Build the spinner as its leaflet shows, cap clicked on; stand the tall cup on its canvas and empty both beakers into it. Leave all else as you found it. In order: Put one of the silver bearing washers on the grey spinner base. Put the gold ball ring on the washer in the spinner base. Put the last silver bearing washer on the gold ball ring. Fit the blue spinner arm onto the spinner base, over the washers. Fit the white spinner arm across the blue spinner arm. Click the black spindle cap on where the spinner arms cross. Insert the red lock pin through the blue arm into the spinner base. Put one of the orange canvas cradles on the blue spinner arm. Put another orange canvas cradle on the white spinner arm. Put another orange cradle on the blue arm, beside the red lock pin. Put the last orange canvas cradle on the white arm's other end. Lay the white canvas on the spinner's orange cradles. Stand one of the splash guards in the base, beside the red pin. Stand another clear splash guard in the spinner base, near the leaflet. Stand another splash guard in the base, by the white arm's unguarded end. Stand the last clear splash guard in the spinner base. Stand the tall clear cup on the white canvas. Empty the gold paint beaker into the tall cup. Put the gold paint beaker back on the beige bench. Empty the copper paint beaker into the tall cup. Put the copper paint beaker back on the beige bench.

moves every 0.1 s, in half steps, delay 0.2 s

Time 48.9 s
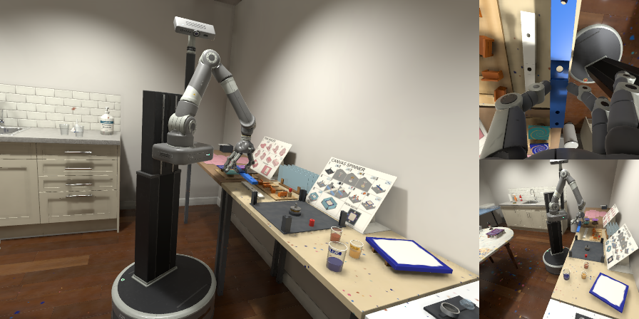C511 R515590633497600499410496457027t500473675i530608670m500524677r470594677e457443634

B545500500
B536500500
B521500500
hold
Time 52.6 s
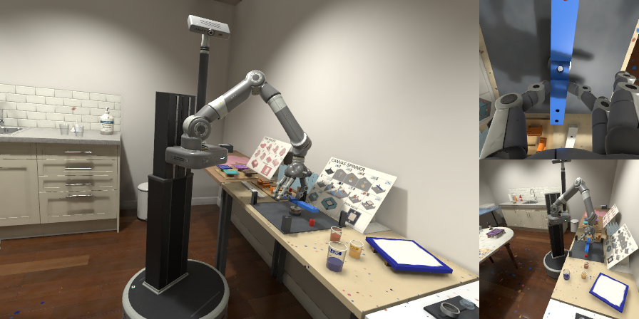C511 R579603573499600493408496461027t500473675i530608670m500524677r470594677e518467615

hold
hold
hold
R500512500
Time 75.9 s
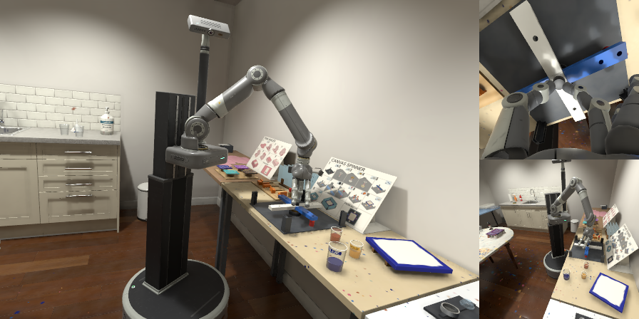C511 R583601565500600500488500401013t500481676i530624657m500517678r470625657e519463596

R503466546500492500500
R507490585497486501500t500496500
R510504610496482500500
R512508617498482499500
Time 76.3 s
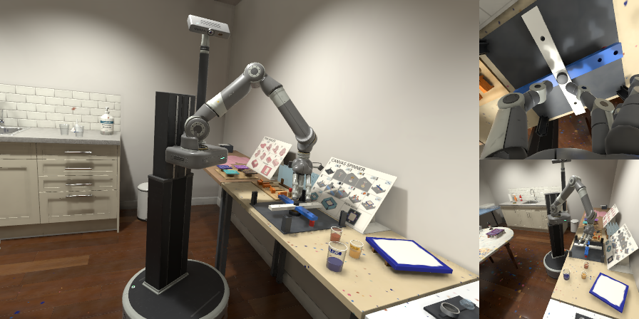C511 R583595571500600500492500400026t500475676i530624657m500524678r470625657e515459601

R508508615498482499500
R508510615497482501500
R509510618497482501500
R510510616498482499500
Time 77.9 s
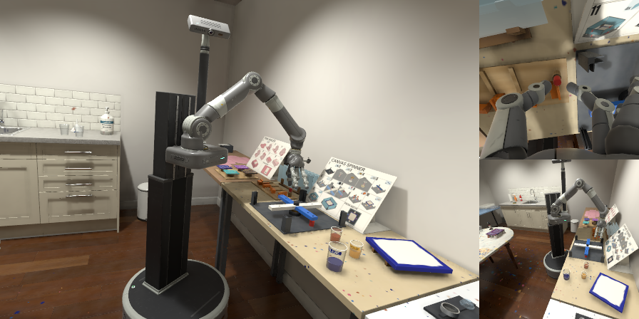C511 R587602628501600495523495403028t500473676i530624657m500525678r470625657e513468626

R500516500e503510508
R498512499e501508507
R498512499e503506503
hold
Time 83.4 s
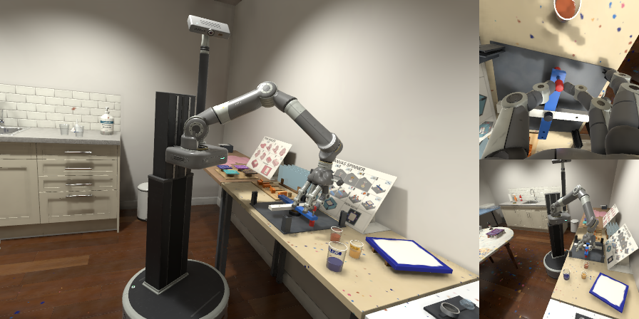C511 R596599534492600499417493445012t500482675i530594676m500517677r470599675e534482589

R498520499
R500522500
R500514500
Rt500506498m500490497r500499500
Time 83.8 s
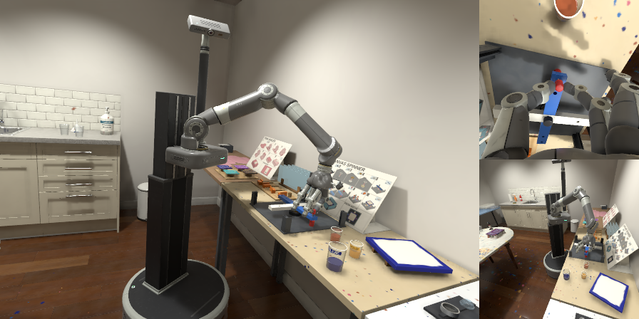C511 R595603534492600499417493445012t500482675i530594676m500517677r470599675e535484588

Rt500502499m500497499
Rt500499500m500501500r500501500
Rt500498500m500502500r500501500
Rt500497500m500503500
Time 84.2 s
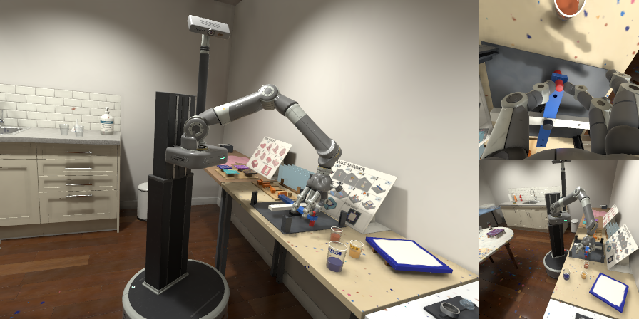C511 R596604534492600499417493445014t500481676i530594676m500518678r470598675e536484588

Rt500496500m500504500
Rt500494500i500513493m500505500r500512492
Ri500517491m500503500r500519488
Ri500522488m500502500r500520487
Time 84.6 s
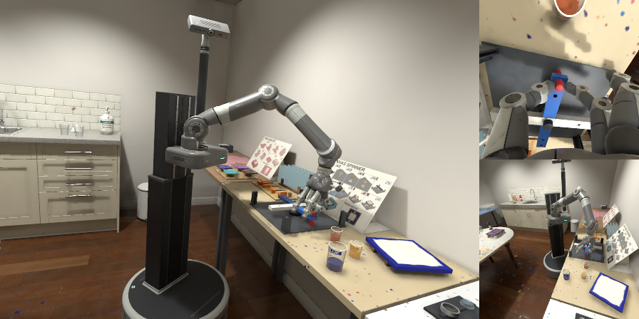C511 R596604534492600499417493445021t500478676i530594676m500522678r470599675e536484588

Ri500515491r500514489
Ri500512491r500507494
Ri500507494r500505496
Ri500507494
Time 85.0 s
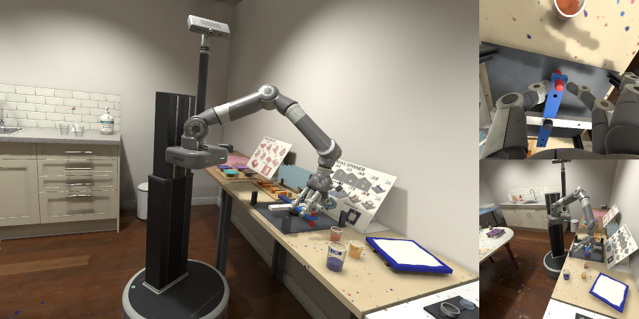C511 R596604534492600499417493445027t500474676i530618663m500524678r470619662e536484588

Ri500508493r500505496
Ri500503497
R500496500t500498500m500502500
R499474502r500501499
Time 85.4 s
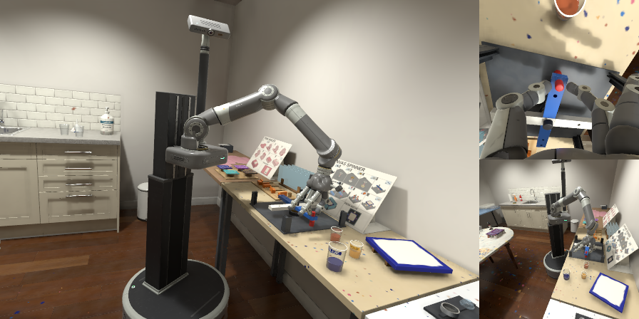C511 R596604534492600499417493445027t500474676i530624657m500524678r470624658e536484588

R496454511501492498500i500501499r500502498
R484462550503466499500
R473484590504442500500
R470496613504428500500r500503497
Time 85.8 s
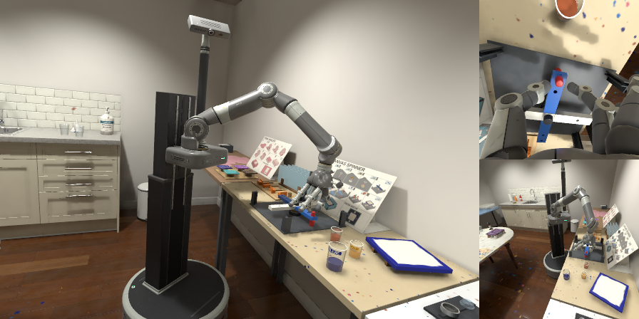C511 R594597539493600499424494436031t500472676i530625657m500526678r470623659e531477591

R466498618504422501500
R464500617504420500500
R465500620504422500500
R465500620504422500500
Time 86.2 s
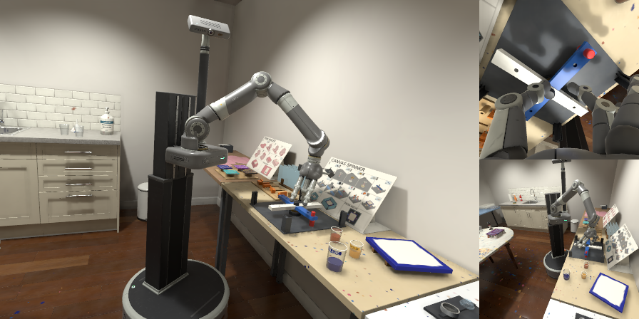C511 R587597564495600498472497404031t500472676i530625657m500526678r470622659e521466599

R465500620506422500500
R464500617506422502500
R465500615504422501500
R466502618503422499500e471484529
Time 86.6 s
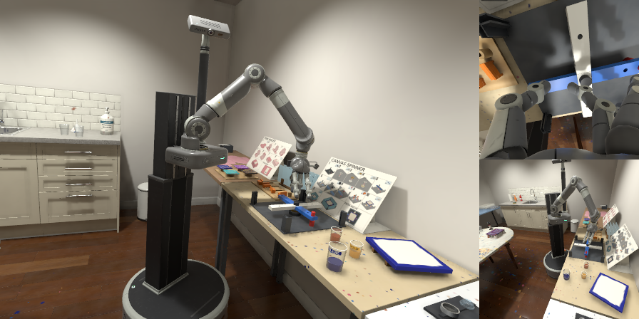C511 R579597590496600499532500405031t500472676i530625657m500526678r470622659e513458604

R465500620503422499500e473486530
R465500620504424500500e479490526
R466500618504424500500e481492525
R466500618502422501500e484498524
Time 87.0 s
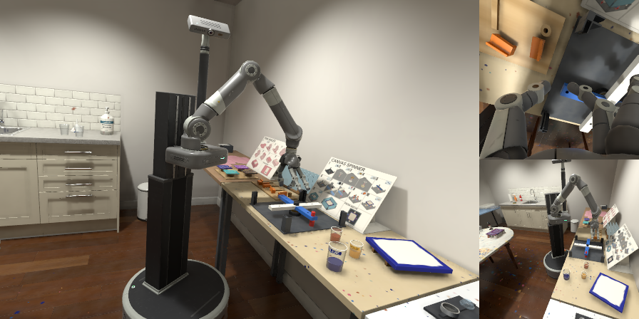C511 R572597613498600498576501435031t500472676i530625657m500526678r470622659e507455610

R466500618500422500500e488500525
R466500618503422499500e490502526
R467502616503424499500
R468512606503430499500
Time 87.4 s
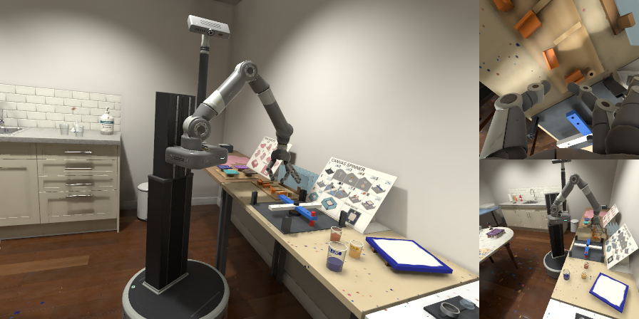C511 R564597639499600498599501489031t500472676i530625657m500526678r470622659e504455616

R473526588503440499500
R486538552502464501500
R494540521502488501500
R499526504
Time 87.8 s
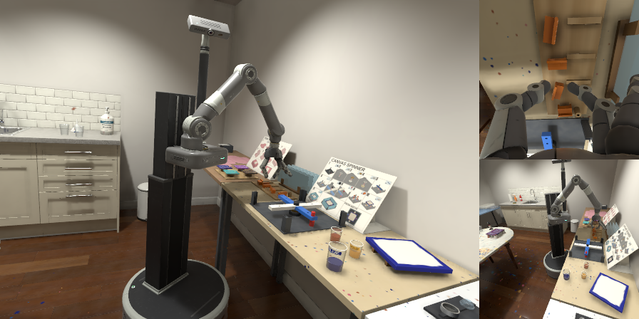C511 R558602661500600499592500540031t500472676i530625657m500526678r470622659e505459623

hold
R501500498500500500500
hold
hold
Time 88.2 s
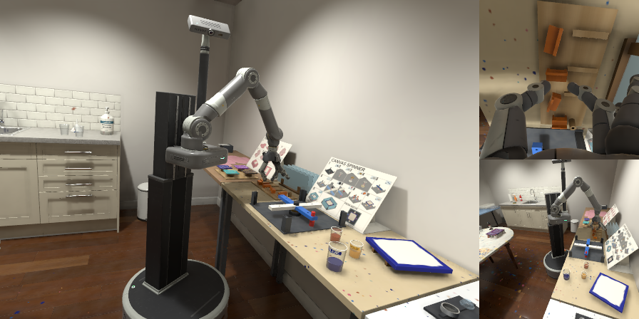C511 R558606662500600500592500540031t500472676i530625657m500526678r470622659e507461624

hold
hold
hold
R498514499
R496528499501502498500
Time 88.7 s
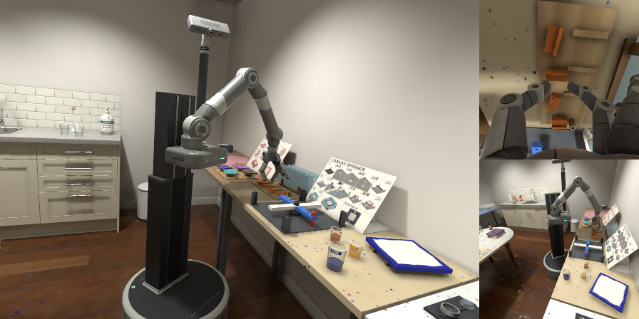C511 R558606662500600500592500540031t500472676i530625657m500526678r470622659e507461624

R496530499
R498522499
hold
hold
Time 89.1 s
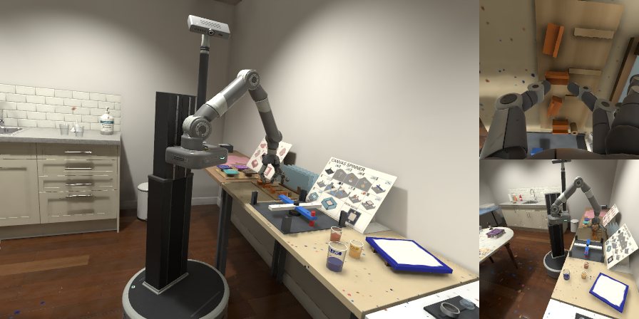C511 R557611662500600500592500539031t500472676i530625657m500526678r470622659e509464626

Rt500504500m500496500r500502498
R500502500m500495500
Rt500504500
Rt500504500m500495500
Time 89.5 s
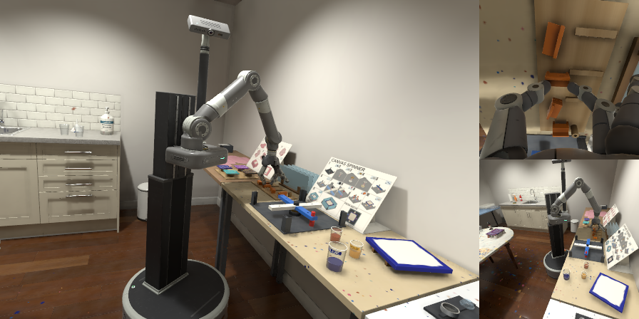C511 R557612662501600500592500539028t500473676i530625657m500525678r470622660e509464626

Rt500504500
Rt500504499i500498502m500492498r500502498
Rt500510497i500493506m500484494r500499501
Rt500514494m500478490r500495504
Ri500492506r500492506
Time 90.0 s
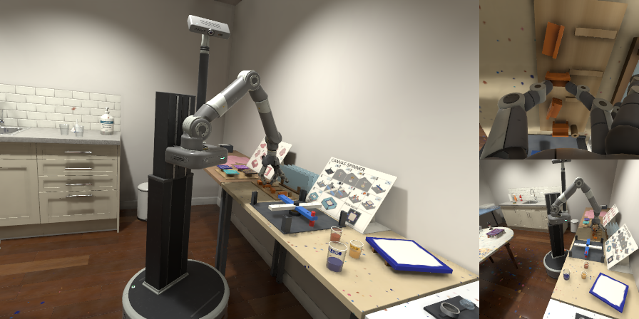C511 R557612662501600500592499539023t500475676i530623659m500522679r470620661e509464626

Ri500492506r500492506
Rt500514495i500492506m500478491r500492506
Ri500492505r500492505
Ri500492505r500494504
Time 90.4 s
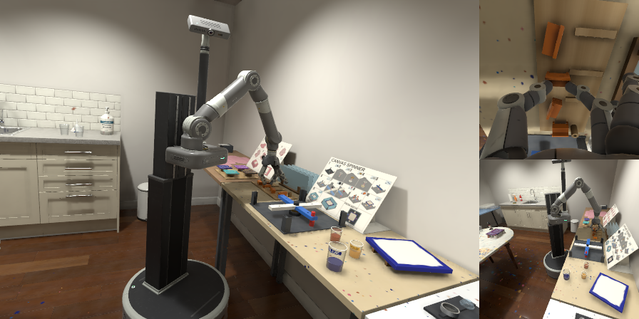C511 R557612662501600500592499540023t500475676i530614665m500522678r470613667e509464626

R498498499i500492505r500497502
R498488499i500492505r500496502
R501472498i500492505r500497501
R503454486
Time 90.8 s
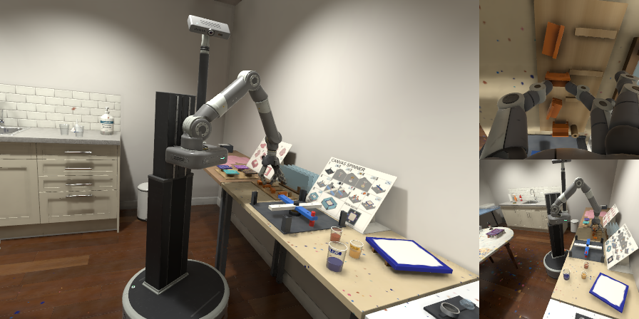C511 R557611662501600500592500539023t500475676i530605671m500522678r470607671e509463625

R506446468r500497502
R513460434i500499500r500494503
R521476405
R524486391r500498501
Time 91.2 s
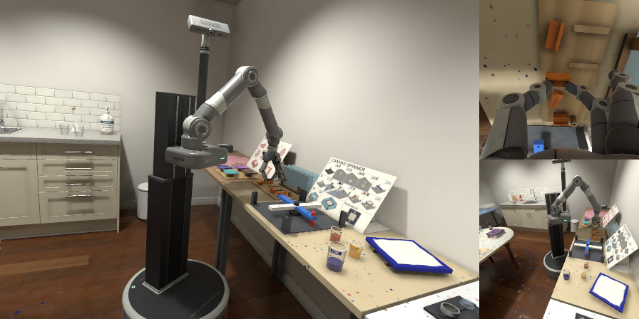C511 R558602657501600500592499540023t500475676i530598675m500522678r470602673e505457618

R525486389i500498501r500498501
R523488389
R523486389499502502500
R525486389
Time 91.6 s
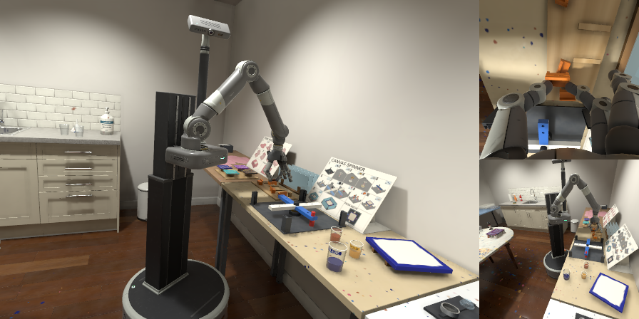C511 R564598630501600500592499540023t500475676i530597676m500522678r470597676e506453605

R525486389
R523488389
R522488390
R521488399
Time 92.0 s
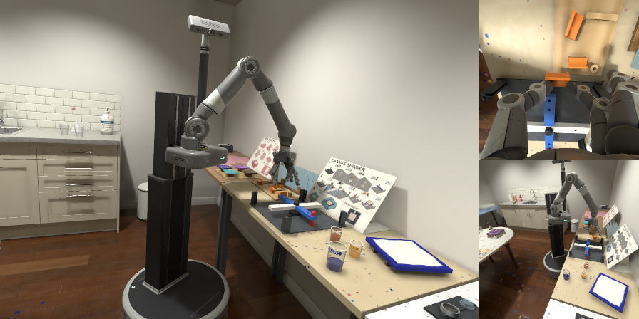C511 R570595606500600500592500539023t500475676i530596676m500522678r470597676e506451593

R520490411
R514502439
R508514464
R503512486
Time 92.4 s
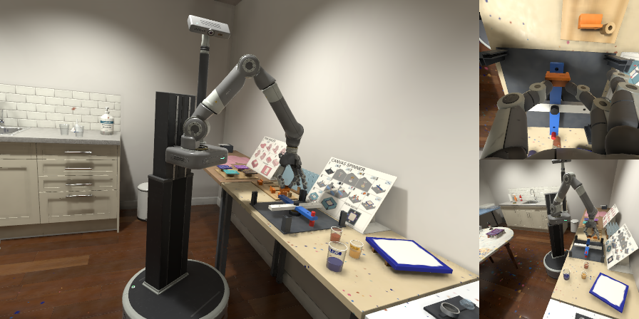C511 R574594587500600500592500539023t500475676i530596676m500522678r470597676e507452585

hold
hold
hold
hold
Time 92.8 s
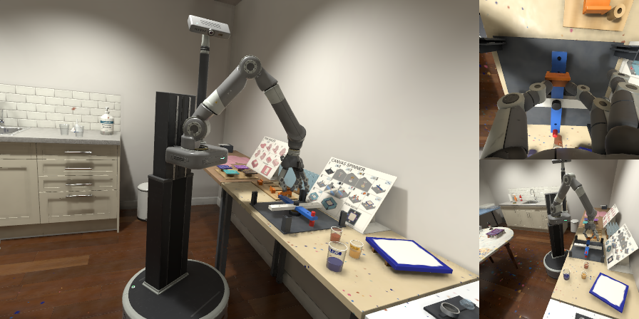C511 R574595585500600500592500539023t500475676i530596676m500522678r470596676e508453584

R501512503
R500522504500502500500
R501524503
R502518501
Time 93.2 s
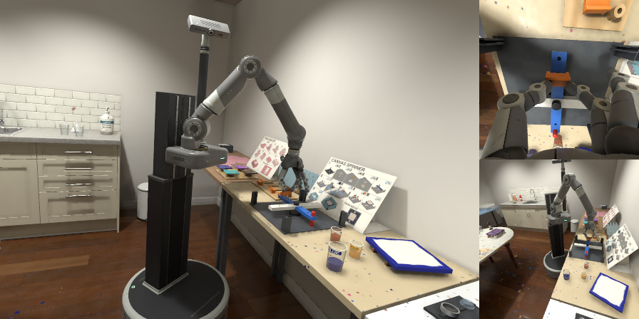C511 R575597585500600500592500539023t500475676i530596676m500522678r470596676e510454584

R500514500
R498512499
R500508500
R500502500
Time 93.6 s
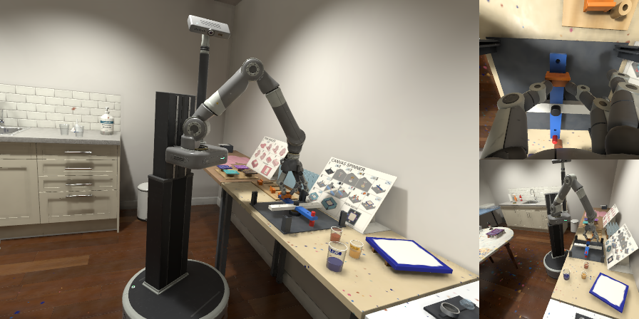C511 R575601586500600500592500538023t500475676i530596676m500522678r470596676e512456584

Rt500510497i500507496m500484494r500507496
Rt500502499i500520488m500495498r500519488
R500498500t500497500i500520488m500503500r500521487
Rt500496500i500516489m500504500r500518487
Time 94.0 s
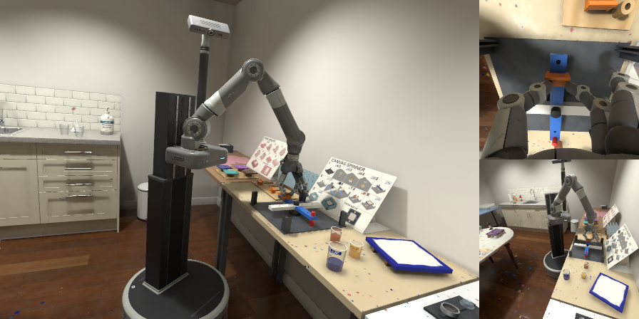C511 R575602586500600500593500538024t500475676i530599675m500522678r470599674e512456584

Ri500513489m500505500r500513490
Rt500498500m500503500
hold
Ri500503498
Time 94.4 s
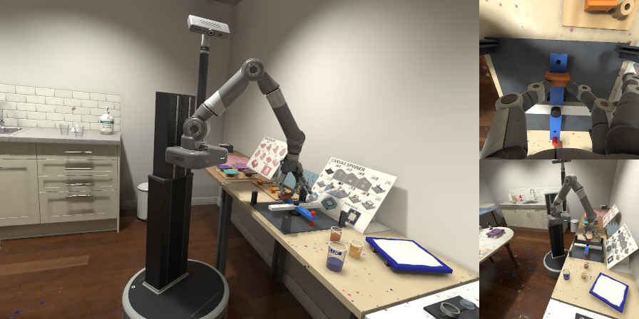C511 R575602586500600500592500538031t500472676i530620660m500526678r470622659e512456584

hold
hold
hold
R499474504500502500500
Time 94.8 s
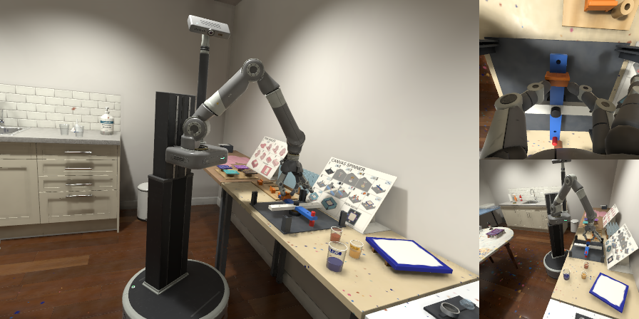C511 R575602586500600500592500538031t500472676i530626656m500526678r470625657e512456584

R495454513500508500500
R482466551500528500500
R470496591500550500500
R465510613500562500500
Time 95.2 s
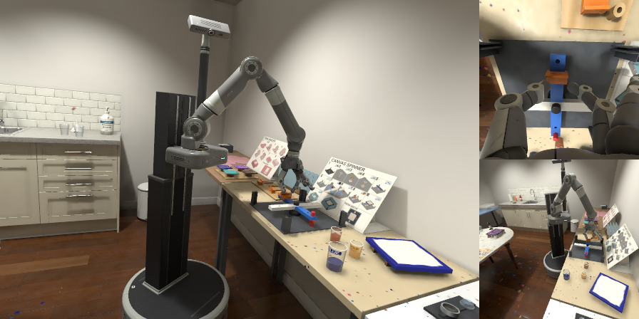C511 R574595588501600500595500533031t500472676i530625657m500526678r470625657e507452587

R464510617500564500500
R462510616500564500500e482500583
R461512618500566500500
R463512619500566500500
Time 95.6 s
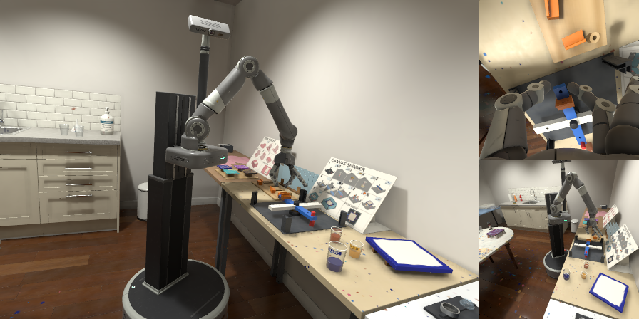C511 R566597612500600500599500487031t500472676i530625657m500526678r470625657e504451604

R464510617500564500500
R462510616501564498500
R461512618501564498500
R464512617502564501500
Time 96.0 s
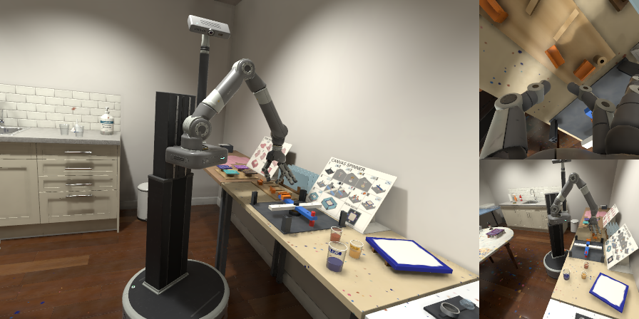C511 R558600638500600499580500440031t500472676i530625657m500526678r470625657e498453622

R465510615502564501500
R465510609501562498500
R467510599501556498500
R476516570500538500500
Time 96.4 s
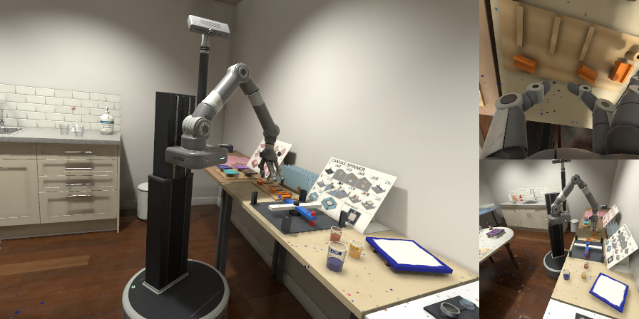C511 R550602664500600500542500409031t500472676i530625657m500526678r470625657e490458638

R489520539500522500500
R496514516
R499504504503502499500
hold
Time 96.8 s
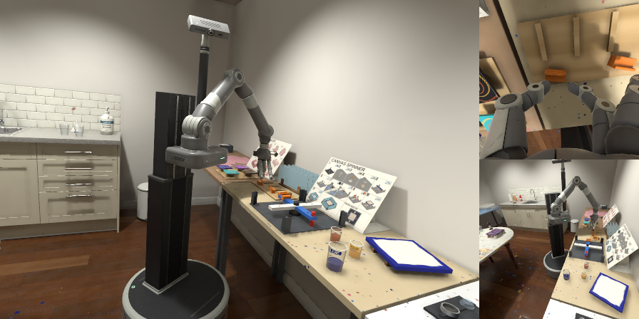C511 R545606677500600499517499401031t500472676i530625657m500526678r470625657e487463646

hold
hold
R498514499
R496528499499500502500
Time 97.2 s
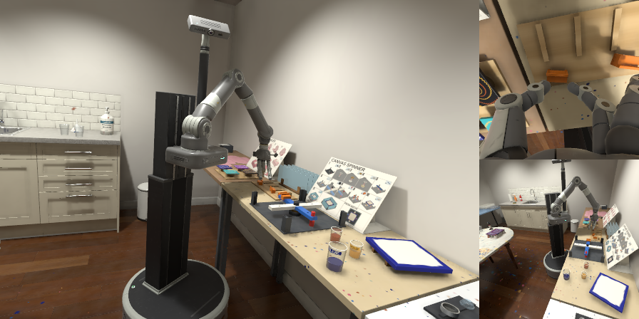C511 R545606677500600500517500401031t500472676i530625657m500526678r470625657e487463646

R498530499
R500522500
hold
R501502498
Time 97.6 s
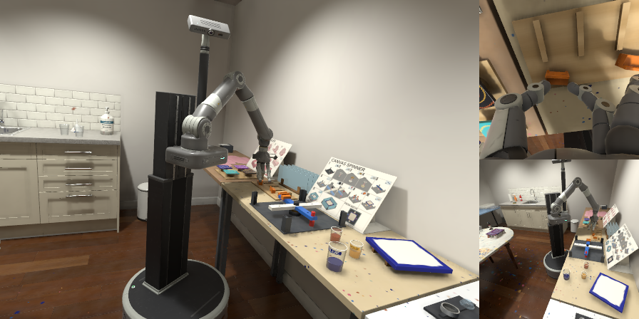C511 R545611677499600499517499401031t500472676i530625657m500526678r470625657e490466648

hold
hold
Rt500504500m500496500
Rt500505500m500495500
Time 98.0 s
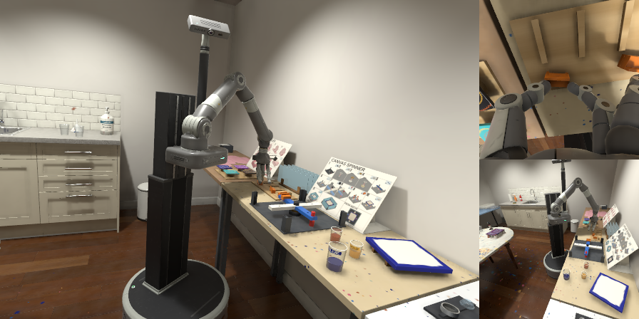C511 R545612677499600500517500401031t500472676i530625657m500526678r470625657e490466648

hold
Rt500505500m500495500
Rt500501500m500497499
Rt500507498i500497503m500488496r500497503
Rt500512495i500493506m500480492r500493506
Rt500514495i500492507m500477491r500493506
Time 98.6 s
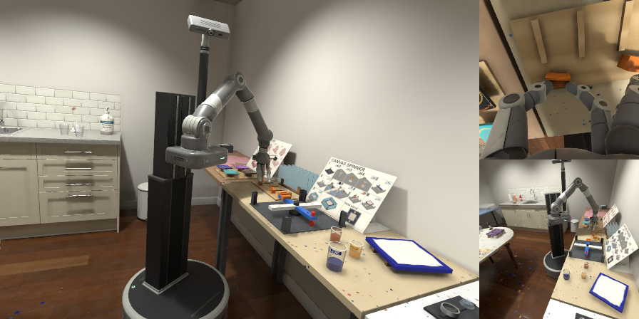C511 R545612677500600500517500401024t500476676i530625657m500523678r470625657e490466648

Ri500492506r500492506
Ri500492506r500492506
Ri500492506r500492506
Ri500492505r500492505
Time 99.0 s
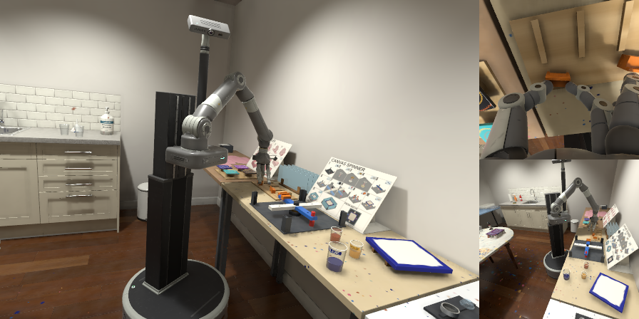C511 R545612677500600500517500401023t500476676i530616665m500523678r470616664e490466648

Ri500492505r500492505
R498498499i500495503r500493504
R498486499i500494503r500492504
R501470498
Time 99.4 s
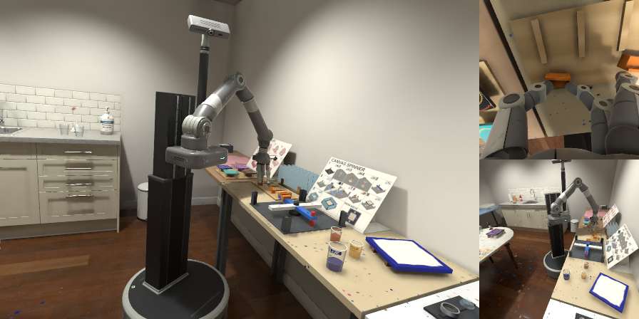C511 R545612677500600499517500401023t500476676i530606671m500523678r470606671e490466648

R506448491i500495503r500494503
R513436479500498500500i500495502r500494503
R530450447500496500500
R546474413500494500500
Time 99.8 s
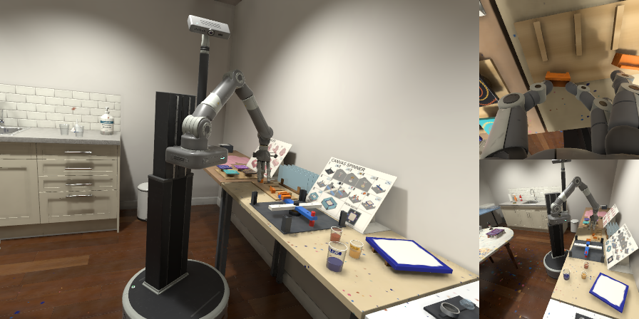C511 R546602675500600500518500402023t500476676i530600674m500523678r470598675e487460643

R556488397499494502500i500497501
R557492396499494502500
R556494397500494500500
R556494397500494500500
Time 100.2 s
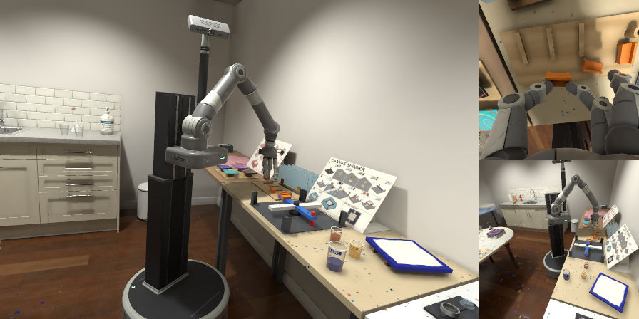C511 R557598654499600500522500402023t500476676i530595676m500523678r470595676e493456633

R557494396500494500500
R557492396500492500500
R556492397498492499500
R556494397498494499500
